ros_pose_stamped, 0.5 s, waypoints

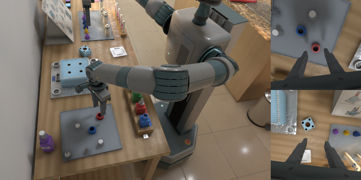R 458 -497 1068, 0 0 -100, -26 -96 0, 56. L 597 62 930, 0 0 -100, 24 -97 0, 53. Base. Camera 768 632 1767, -35 -55 -75, -89 45 9
right_pose: {position: {x: 0.4580, y: -0.4972, z: 1.0678}, orientation: {x: 0.991, y: -0.133, z: 0.002, w: 0.000}}
right_gripper: {position: 0.0562}
left_pose: {position: {x: 0.5967, y: 0.0619, z: 0.9303}, orientation: {x: -0.993, y: -0.120, z: 0.000, w: 0.001}}
left_gripper: {position: 0.0527}
base: {forward: 0.0000, left: 0.0000, turn_left: 0.000}

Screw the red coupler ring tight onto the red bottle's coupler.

right_pose: {position: {x: 0.4577, y: -0.4979, z: 1.0675}, orientation: {x: 0.991, y: -0.133, z: 0.002, w: 0.000}}
left_pose: {position: {x: 0.5965, y: 0.0621, z: 0.8717}, orientation: {x: -0.993, y: -0.119, z: -0.001, w: 0.001}}
left_gripper: {position: 0.0513}
